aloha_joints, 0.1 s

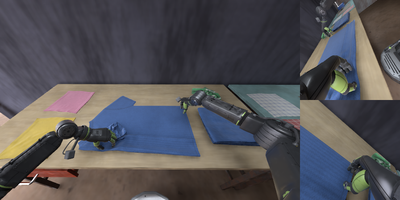R joints 70 42 -79 78 51 -55 44, 630 -246 836, 0 1 -100, 100 1 0, 33, tips 15 23 124, 21 71 126, 4 71 125, -12 72 121, -27 74 109. L joints 10 57 -18 119 82 -70 -38, 363 231 825, 0 -1 -100, -34 94 -1, 37, tips 15 -21 124, 21 -73 125, 4 -73 125, -13 -73 121, -28 -75 110. Torso joints 391. Base. Head 0 40. Camera 108 0 1369, 76 0 -64, 0 -100 0
[0.172, 1.004, -0.310, 2.070, 1.424, -1.219, -0.669, 0.39, 0.015, -0.021, 0.124, 0.021, -0.073, 0.125, 0.004, -0.073, 0.125, -0.013, -0.073, 0.121, -0.028, -0.075, 0.110, 1.222, 0.729, -1.385, 1.358, 0.898, -0.958, 0.770, 0.35, 0.015, 0.023, 0.124, 0.021, 0.071, 0.126, 0.004, 0.071, 0.125, -0.012, 0.072, 0.121, -0.027, 0.074, 0.109, 0.391, 0.000, 0.000, 0.000, 0.000, 0.699]

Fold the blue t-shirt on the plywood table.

[0.142, 1.019, -0.298, 2.090, 1.425, -1.204, -0.665, 0.39, 0.015, -0.021, 0.124, 0.021, -0.073, 0.125, 0.004, -0.073, 0.125, -0.013, -0.073, 0.121, -0.028, -0.075, 0.110, 1.222, 0.729, -1.385, 1.358, 0.898, -0.958, 0.770, 0.35, 0.015, 0.022, 0.124, 0.021, 0.071, 0.126, 0.004, 0.071, 0.125, -0.013, 0.071, 0.121, -0.028, 0.073, 0.110, 0.391, 0.000, 0.000, 0.000, 0.001, 0.699]
